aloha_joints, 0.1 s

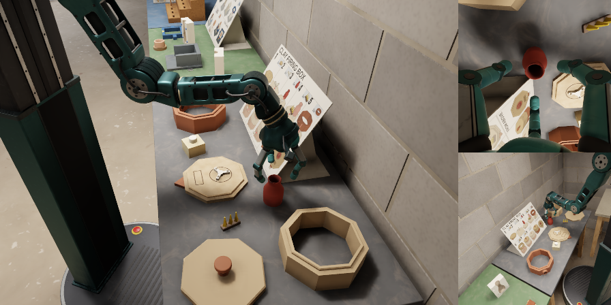R joints -11 18 79 -10 -58 -164, 546 76 114, 0 0 -100, -100 4 0, 79, tips 0 -48 152, 42 24 152, -41 24 152. Torso joints 806. Base. Camera 668 -616 725, -27 74 -62, 94 34 -1
[-0.197, 0.315, 1.381, -0.175, -1.018, -2.868, 0.54, 0.000, -0.048, 0.152, 0.042, 0.024, 0.152, -0.041, 0.024, 0.152, 0.806, 0.000, 0.000, 0.000]

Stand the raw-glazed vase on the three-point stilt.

[-0.197, 0.312, 1.378, -0.175, -1.009, -2.866, 0.54, 0.000, -0.048, 0.152, 0.042, 0.023, 0.153, -0.041, 0.024, 0.152, 0.806, 0.000, 0.000, 0.000]
